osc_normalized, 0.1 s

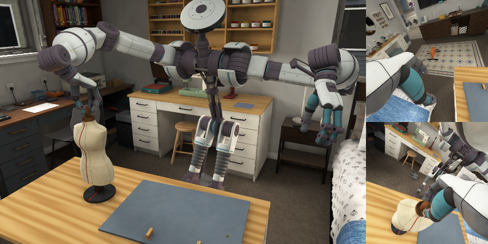R 757 -140 426, 1 -2 -100, -100 -4 -1, 21, tips 17 36 153, 34 77 154, 10 78 154. L 503 688 430, 16 -17 -97, -73 -69 0, 76, tips 21 -10 154, 30 -106 155, 6 -106 155. Camera 1344 821 754, -74 -57 -35, -60 80 -2

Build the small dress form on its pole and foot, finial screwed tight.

[0.000, 0.000, 0.000, 0.003, -0.010, -0.100, 0.89, 0.000, 0.000, 0.000, 0.000, 0.000, 0.000, 0.000, 0.000, 0.000, 0.000, 0.000, 0.000, 0.000, 0.000, 0.000, -0.28, 0.000, 0.000, 0.000, 0.000, 0.000, 0.000, 0.000, 0.000, 0.000]
